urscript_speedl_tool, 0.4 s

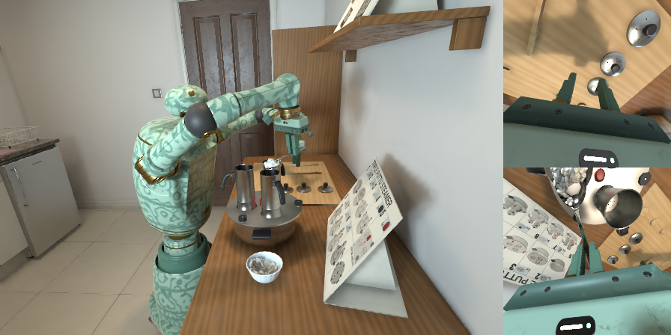R 128 263 894, 10 99 9, -64 0 77, 10. L 196 440 1284, 0 100 0, 21 0 -98, 40. Base. Camera 1388, -2 33 94, 100 6 0

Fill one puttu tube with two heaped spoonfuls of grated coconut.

speedl(in_tool([0.025, -0.002, -0.051, 0.00, -0.73, -0.01]), a=5) # right
rq_move(255) # right
speedl(in_tool([0.000, 0.000, 0.000, 0.00, 0.00, 0.00]), a=5) # left
rq_move(162) # left
set_base([0.000, 0.000, 0.000])
